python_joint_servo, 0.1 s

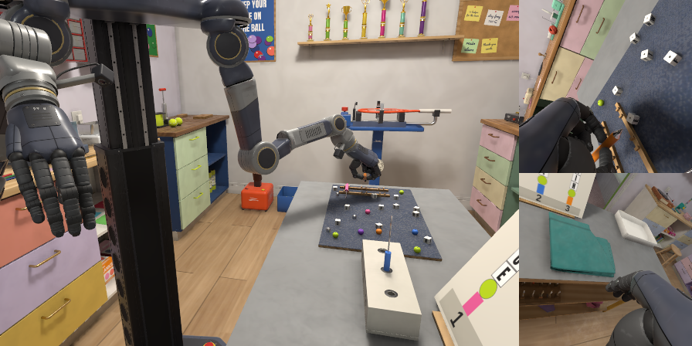R joints 82 29 -75 140 29 -104 18, 355 -239 250, 0 0 -100, 100 0 0, 96, tips 15 -12 123, 21 106 124, 4 106 125, -13 107 122, -28 104 102. L joints 57 18 27 82 10 -59 -62, 208 681 61, -22 33 -92, -83 -56 0, 0, tips 17 -37 106, 18 -59 107, 7 -44 64, -10 -43 58, -21 -41 52. Torso joints 667. Base. Camera 833 -312 412, -74 61 -28, 64 77 -2
right.servo_j([1.439, 0.508, -1.302, 2.438, 0.502, -1.818, 0.318])
right.gripper.move(0.096)
right.move_thumb(0.015, -0.012, 0.123)
right.move_index(0.021, 0.106, 0.124)
right.move_middle(0.004, 0.106, 0.125)
right.move_ring(-0.013, 0.107, 0.122)
right.move_little(-0.028, 0.104, 0.102)
left.servo_j([1.002, 0.307, 0.476, 1.438, 0.172, -1.024, -1.086])
left.gripper.move(0.000)
left.move_thumb(0.017, -0.037, 0.106)
left.move_index(0.018, -0.059, 0.107)
left.move_middle(0.007, -0.044, 0.064)
left.move_ring(-0.010, -0.043, 0.058)
left.move_little(-0.021, -0.041, 0.052)
torso.move(0.667)
base.move(0.000, 0.000, 0.000)

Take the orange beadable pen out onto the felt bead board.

left.servo_j([1.026, 0.318, 0.483, 1.370, 0.195, -0.974, -1.135])
left.move_thumb(0.017, -0.041, 0.104)
left.move_index(0.019, -0.056, 0.107)
